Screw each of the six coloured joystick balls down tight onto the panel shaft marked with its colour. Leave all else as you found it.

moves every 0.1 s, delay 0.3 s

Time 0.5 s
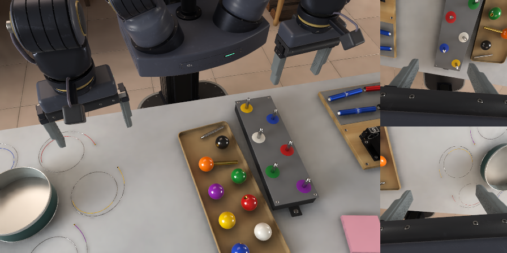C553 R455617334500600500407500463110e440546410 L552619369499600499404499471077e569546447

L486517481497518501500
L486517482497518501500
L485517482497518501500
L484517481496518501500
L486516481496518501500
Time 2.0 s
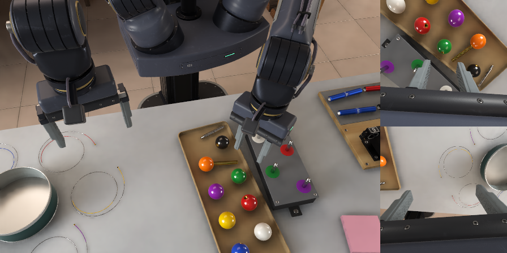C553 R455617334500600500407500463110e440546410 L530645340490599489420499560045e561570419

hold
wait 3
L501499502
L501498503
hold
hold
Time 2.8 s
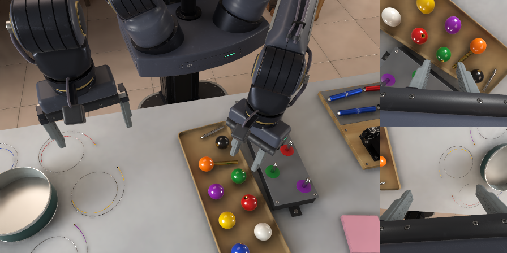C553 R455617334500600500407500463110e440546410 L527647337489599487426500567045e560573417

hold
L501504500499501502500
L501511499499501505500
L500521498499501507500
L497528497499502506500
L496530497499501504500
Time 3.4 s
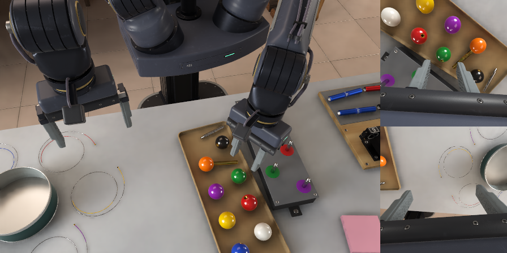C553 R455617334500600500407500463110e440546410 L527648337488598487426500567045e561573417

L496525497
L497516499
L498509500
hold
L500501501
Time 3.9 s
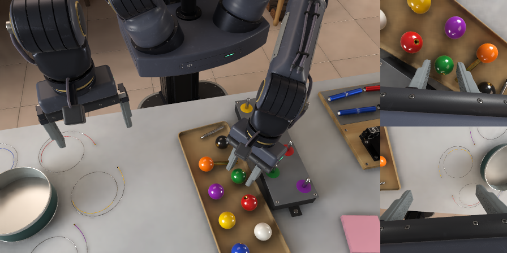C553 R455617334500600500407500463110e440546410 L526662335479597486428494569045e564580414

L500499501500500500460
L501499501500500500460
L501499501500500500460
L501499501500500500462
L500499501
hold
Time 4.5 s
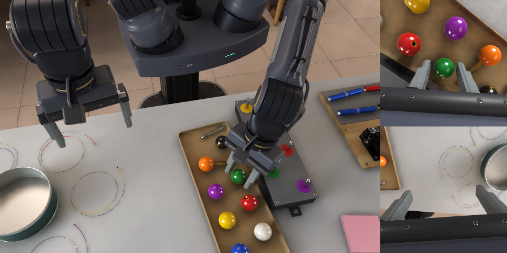C553 R455617334500600500407500463110e440546410 L525663335480597486427494569038e563581413

R502499502500500500460 L500499502
R506500502501500498460 L501495502
R512500503502500495460 L502490502
R520502503504501490500 L503478503
R528503504505501486460 L504467504499501501500
R534503504506501484463 L505463505497502504500
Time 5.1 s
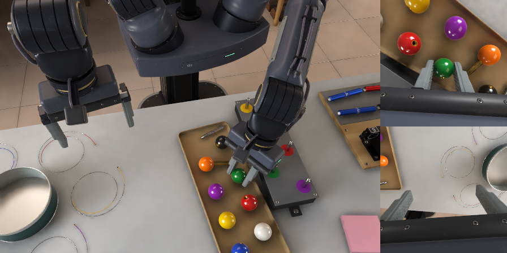C553 R457618334502600501407502463103e440546410 L526662335480597486427494569033e563581413

R535503505507501484500 L507467506496503507500
R536503505507500483500 L508475506494505511500
R536503504507500483500 L508481506493506514500
R536503504507501482500 L509485507491506516500
R537503505507501482500 L509484508490506516500
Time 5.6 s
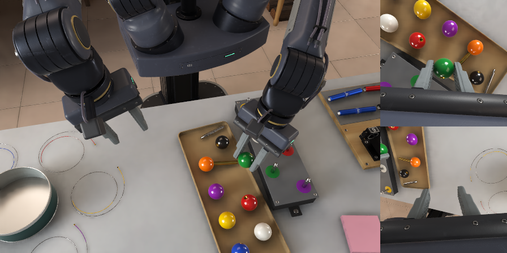C553 R472620336527595511411530466045e440549405 L528647337473595483430493571033e568573418

R535502505507501483500 L509485508490506516500
R535502505508501483500 L509485508490506516500
R535502504508501483500 L510485507490506516500
R535501504507501483500 L509484507490505515500
R534501504507501483500 L509484508489505515500
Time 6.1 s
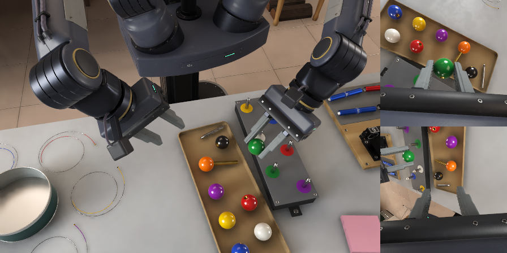C553 R489621337553582521423557472045e439554399 L532640339448582474440488579033e587572427

R535501505508500482500 L509484509489505515500
R534501504507500483500 L509484507489504515500
R533501503507501483500 L509485507490504514500
R533500504508501483500 L507488506492503510500
R534500504508501483500 L505492504494502507500
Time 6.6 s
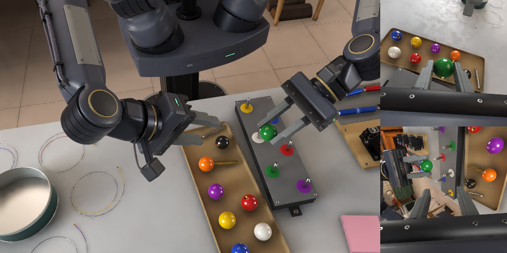C553 R509622339577556531447583484045e439562391 L537631343425556466452489587033e605580435

R533501505506500485500 L502495503
R532503507505500488500
R526503508503501493500
R519502507 L499500501
R509501504500500499500
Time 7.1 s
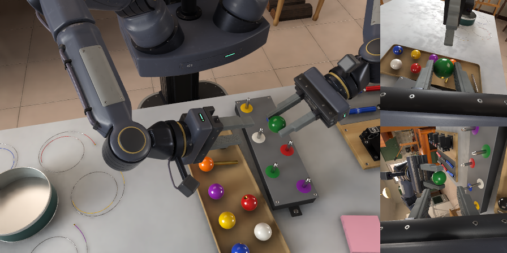C553 R526623340589528536472596495045e440573382 L540627345417541464457492590033e614588439

hold
hold
hold
hold
hold
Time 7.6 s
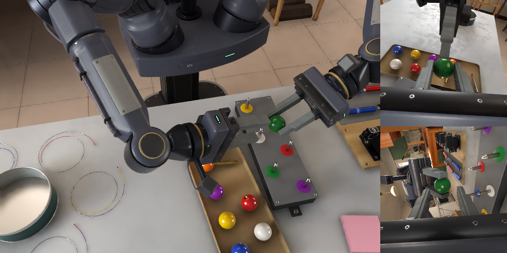C553 R533624342590523536477597497045e442576380 L540627345417541464457492590033e614588439

R500499502
R500498502
R499498502
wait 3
R504500502
R508501504
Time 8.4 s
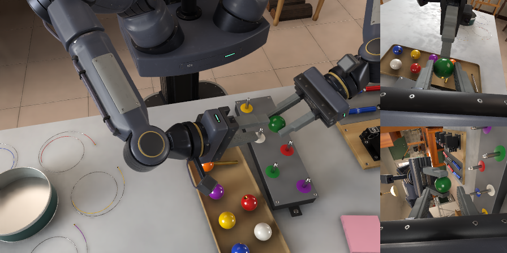C553 R533624342590523536477597497045e442576380 L540627345417542464457492590033e614588439

R514502507
R517503509500501500500
R519503509
R517503508
R513503506
R508502505 L500499501
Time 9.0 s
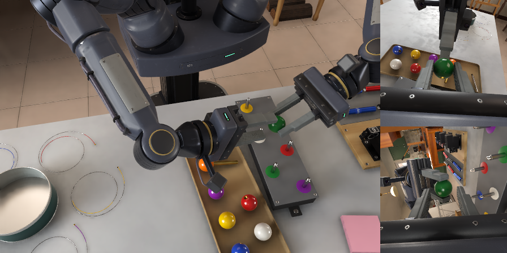C553 R538625344591523536477597497045e444576380 L540627345417542464457492590033e614588439

R504500503
hold
hold
R499499501499500500460
R499499501499500500460
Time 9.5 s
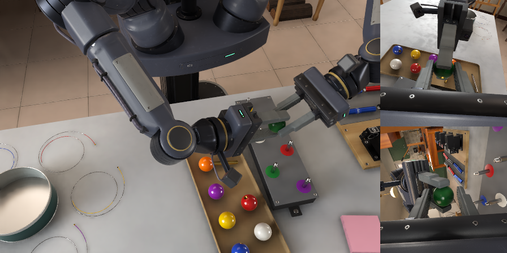C553 R544627347591523536477597498045e446576379 L540627345417541464457492590033e614588439

R499499501500500500460
hold
R500500501500500500462
hold
L500499501500500500512
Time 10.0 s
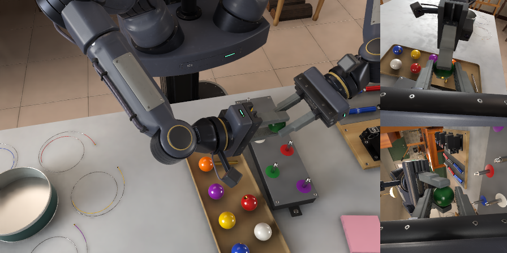C553 R544627347591523535477597497034e446576379 L540627345417541464457492590033e614588439

hold
hold
hold
hold
hold
L505497503
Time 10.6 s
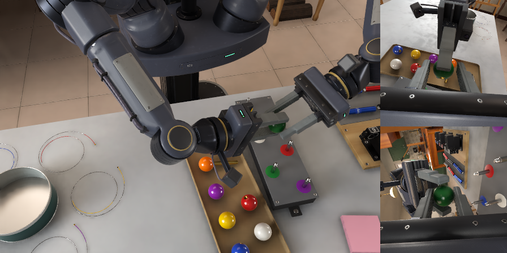C553 R544627347591523535477597497033e446576379 L540627345417542464457492590045e614588439

L511494506
L520490510
R500499501500500501500 L526488513500500499500
R500500500498500503500 L528489514502500495500
R500501499497500505500 L527493514504500491500
R501503499494499509500 L525498512506500486500
R502505498492499514500 L524502511508500483500
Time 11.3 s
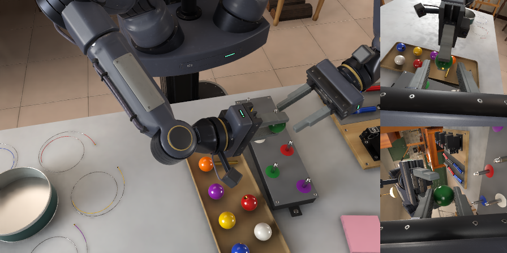C553 R544627347591523536476597497033e446576379 L548624348417542464457492590045e617586444

R502506497491499516500 L523503510508500482500
R501506496490499517500 L524503510508500481500
R500506496490498517500 L523503510508500482500
R501505496490498517500 L523503511509500482500
R501505496490498517500 L524503511509500481500
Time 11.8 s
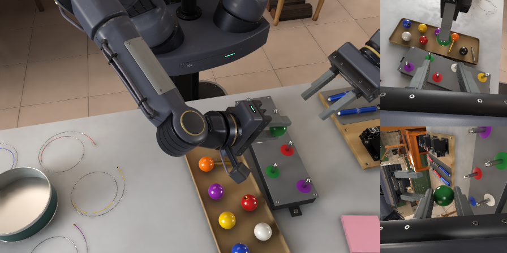C553 R545629345584543533459590487033e452570382 L561623354430565469455493589045e613574449

R500505496491498517500 L524502511508501481500e487490495
R499505496491498518500 L525501511508500482500
R500506496491498518500 L524502511508500482500
R500505496491498517500 L524501511508500481500
R499505496491498517500 L524500512508500482500
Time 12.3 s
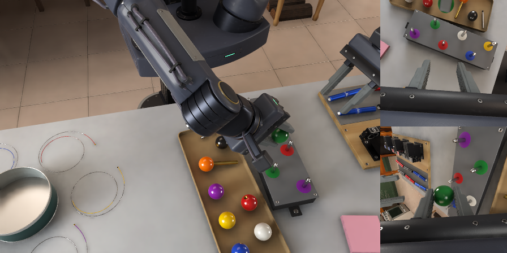C553 R545632343565571526435570471033e463564387 L574625359456588481453496588045e605565448

R499504495491497517500 L524500511508500483500
R500503495491497518500 L523501511508500483500
R499503495492497518500 L517500508506500487500
R499503496492497518500 L511499506504500491500
R498504496492497517500 L505499503502500495500
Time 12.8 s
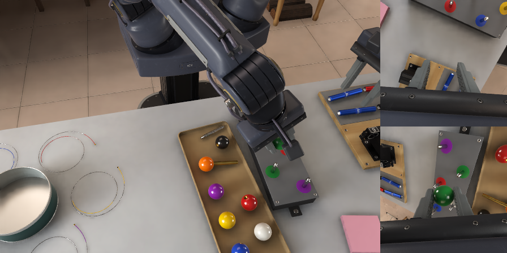C553 R545635340538591515418541459033e476561391 L587626364486599494452498588045e599561446

R498506496492497516500
R499511497494498513500
R500515498497499509500
R499516499498499504500
R498513500
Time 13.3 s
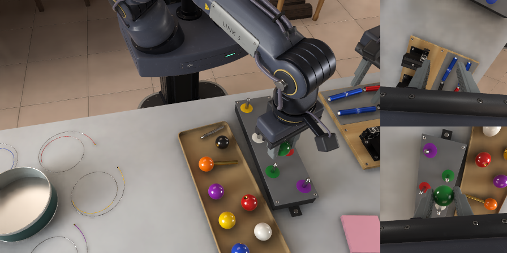C553 R545638337507600503413508451033e490564394 L592626366500600500452500588045e596560444

R498506501
hold
hold
hold
hold
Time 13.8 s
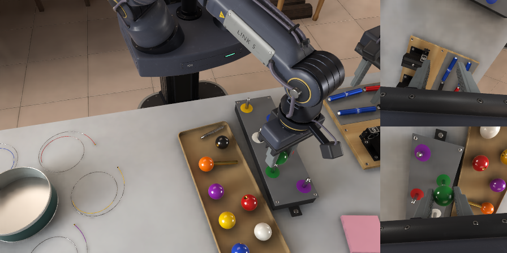C553 R545645336499600500413499450033e495567394 L592626366500600500452500588045e596560444

hold
L498500501
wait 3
R500502501
R500504500
R499506500
R499506500
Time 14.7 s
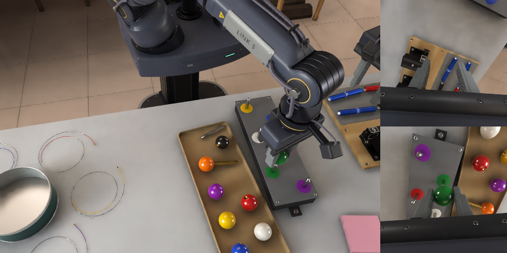C553 R545645336499600500413499450033e495567394 L592626366500600500452500588045e596560444

R499505501
R499503501500502500500
R500502501500508500500
R500502501500516500500
R500502501500520500500
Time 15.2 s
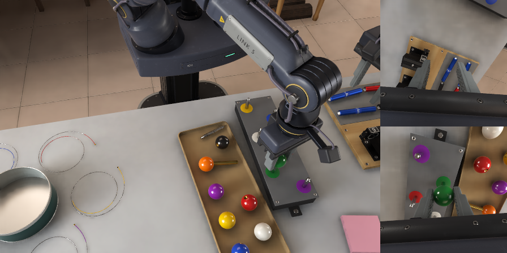C553 R545647336499600500413499450033e495568394 L592626366500600500452500588045e596560444

R500502501500521500500
R500502501500521500500
R500502501500520500500
R500502501500521500500
R500502501500520500500
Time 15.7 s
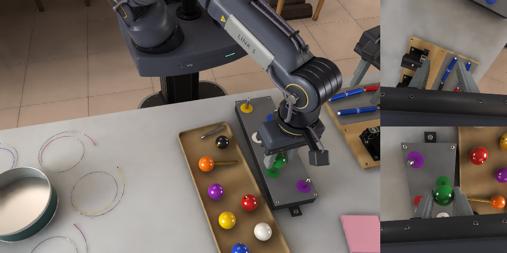C553 R545647336499600500403499474033e496568394 L592626366500600500452500588045e596560444

R500502501500520500500
R500502501500519500500
R500502501500513500500
hold
hold
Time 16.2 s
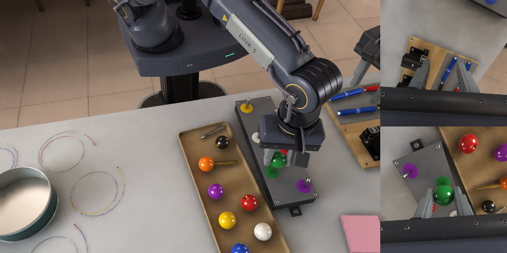C553 R545647336499600500400499510033e498568395 L592626366500600500452500588045e596560444

R500499501
R500497501
R500496501
hold
hold
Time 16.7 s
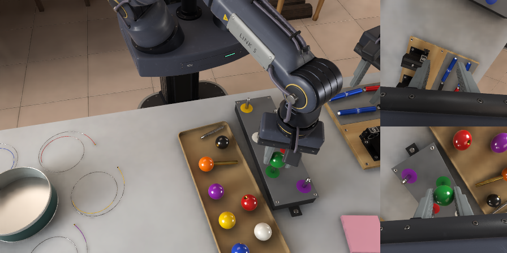C553 R545647336499600501402499521033e499568396 L592626366500600500452500588045e596560444

R500498501
R500499501500504500500
R500500501500521500500
R500500501500539500500
R500500501499548500500
R500500501499550500500
R500500501499551500500
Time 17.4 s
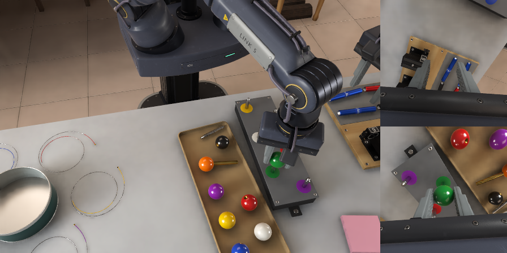C553 R545647336499600501405499532033e499568396 L592626366500600500452500588045e596560445

R500500501499552500500
R500500501499552500500
R500500501499550500500
R500500501499550500500
R500500501499551500500
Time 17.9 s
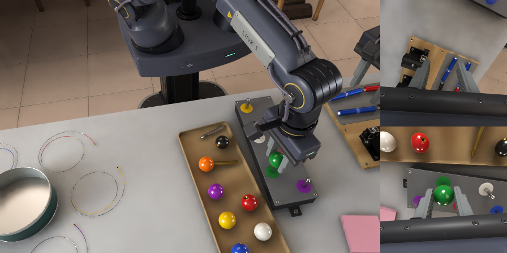C553 R545648336499600501466499594033e503568399 L592626366500600500452500588045e596560444

R500500501499551500500
R500499501499548501512
R500499501499530501500
hold
R500499501499502500500
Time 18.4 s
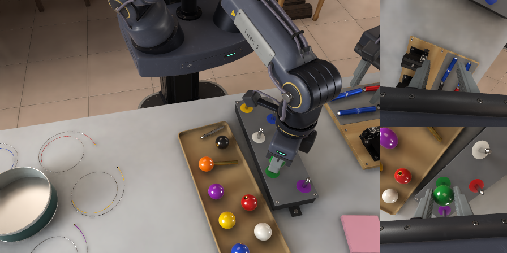C553 R545648336500600502546499589033e507569402 L592626366500600500452500588045e596560444

hold
R498500500
R499500500500496500500
R499500500500477500500
R499499501500456500500
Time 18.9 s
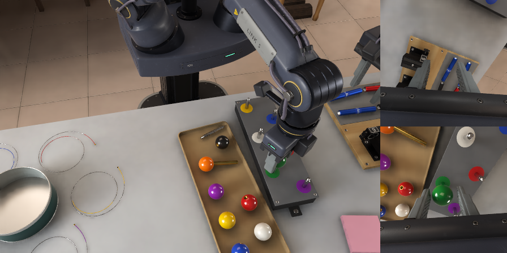C553 R545648337500600501575499566045e509570403 L592626366500600500452500588045e596560445

R499499501500445500500
R498499501500444499500
R499499500501443499500
R499499501501442500500
R499500501500444500500
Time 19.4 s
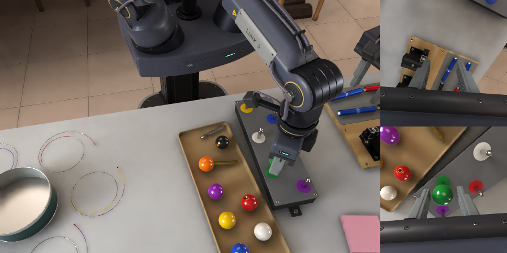C553 R545648336499600501541500591045e506569401 L592626366500600500452500588045e596560444

R499499501500443499500
R499499501501443500500
R499499501501443500500
R499500501500444500500
R499499500500443499500
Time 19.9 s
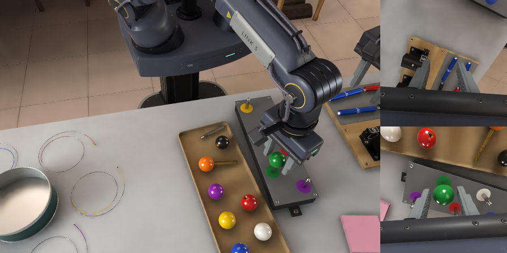C553 R545648336500600501435499576045e501568398 L592626366500600500452500588045e596560444

R499499501501442500500
R499499501501443500500
R499500501500443500500
R499499501500443499500
R499499501501443500500
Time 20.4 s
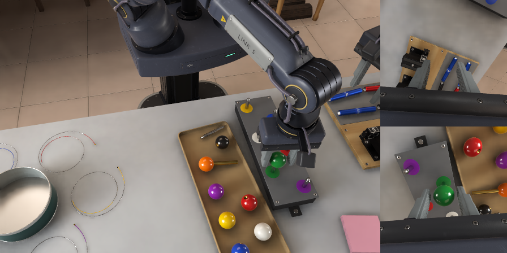C553 R545648336499600501401499484045e496568394 L592626366500600500452500588045e596560445

R500499501501444500500
R500500500500442500500
R499500501500443499500
R499500501500443499500
R499499501500443500500
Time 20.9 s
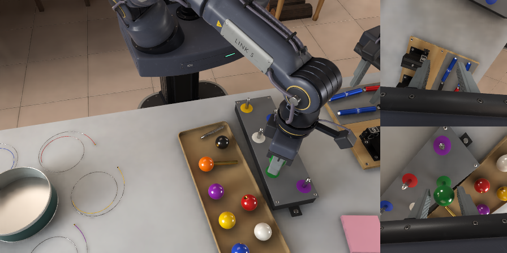C553 R545648336499600501463501407045e492570390 L592626366500600500452500588045e596560445

R499499500500443500500
R500499501501442500500
R499500501501443500500
R499500501500442499500
R499499501500443499500
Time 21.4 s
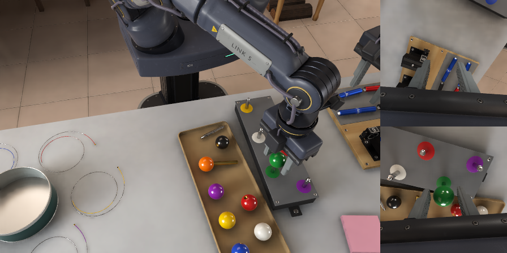C553 R545648336500600500560501420045e488571387 L592626366500600500452500588045e596560445

R499498501500442499500
R500499501500444500500
R499500500500447500460
R500500501500463500460
R499499501500484500460
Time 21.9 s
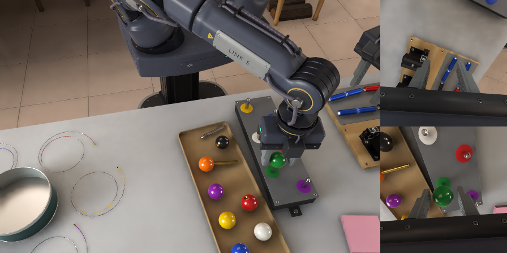C553 R545648336500600501599500511045e484574384 L592626366500600500452500588045e596560445

hold
hold
R500499501500500499466
hold
hold
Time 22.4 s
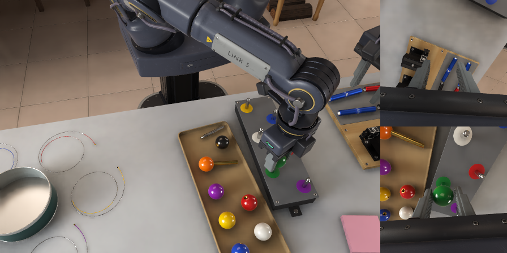C553 R545648336499600500580500560034e483575383 L592626366500600500452500588045e596560445

hold
R500499501500523500500
R500499501500546500500
R500499501500556500500
R500499501500558500500
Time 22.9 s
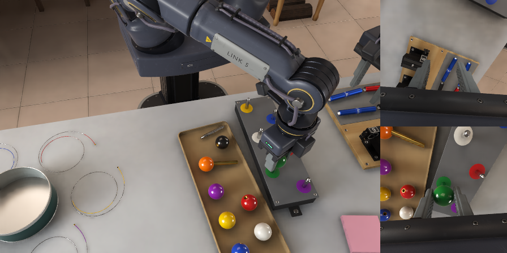C553 R545648336499600500581500558033e483575383 L592626366500600500452500588045e596560445

R500499501500557500500
R500499501499557500500
R500499501499558501500
R500499501500557501500
R500499501500557500500
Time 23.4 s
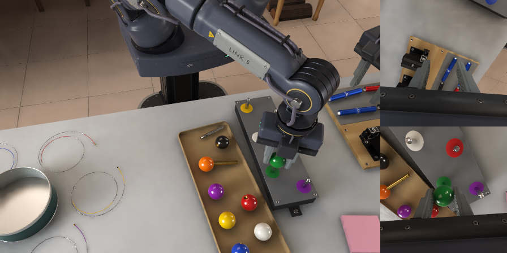C553 R545648336500600501593501462033e486573385 L592626366500600500452500588045e596560444

R500499501499556500500
R500499501499558501500
R500499501500558501500
R500499501499558500500
R500499501499558500500
